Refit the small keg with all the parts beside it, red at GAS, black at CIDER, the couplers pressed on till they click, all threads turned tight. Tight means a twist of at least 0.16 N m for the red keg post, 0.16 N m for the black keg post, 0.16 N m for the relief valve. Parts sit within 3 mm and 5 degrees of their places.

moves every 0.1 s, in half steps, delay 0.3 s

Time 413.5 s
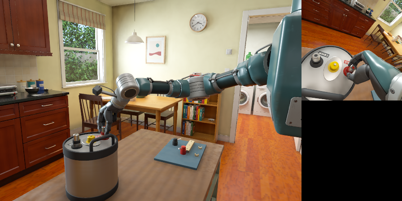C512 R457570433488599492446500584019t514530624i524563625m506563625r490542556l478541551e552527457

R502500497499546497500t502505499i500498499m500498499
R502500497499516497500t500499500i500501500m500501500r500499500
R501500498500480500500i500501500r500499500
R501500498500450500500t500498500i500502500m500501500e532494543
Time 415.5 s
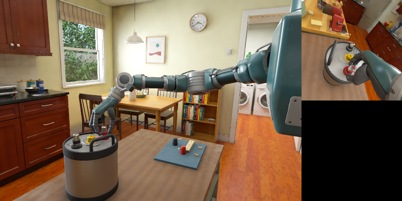C512 R457570434509599489419501442028t515526624i524568625m506568625r490541566l479539559e554521460

R503500495500470500500t500505500m500495500
Rt500502500i500496500
Rt500499500i500496500m500495500
Rm500499500
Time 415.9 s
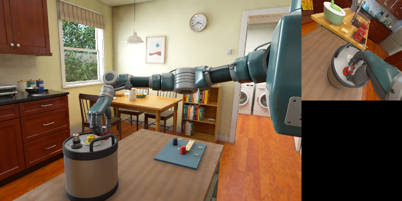C512 R456570433513599494458500409025t515526624i524567625m506566625r490541566l479539559e538518447

R502498497503502499500t500503499i499500500m500498499
Rt501510498i499498499m500496498r500500499l500500499
Rt501515496i499496498m500494497r500500497l500500497
R504500498500510500500t501514496i499494498m500493497l501500497
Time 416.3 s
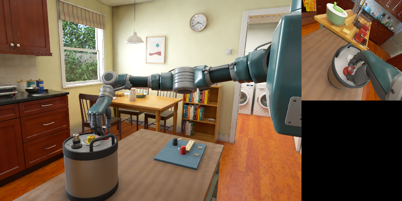C512 R456570433513599494458500409023t515526625i524564625m506564626r490541566l479539559e537517446

R504498498500534500500t501511497r500500497
R503498499500558500500t501508498i500496499m499495498r500500497l501501498e561516557
R503498499500578500500l500500498
R504498498500590500500t501510498m499494498r500500497l500500498
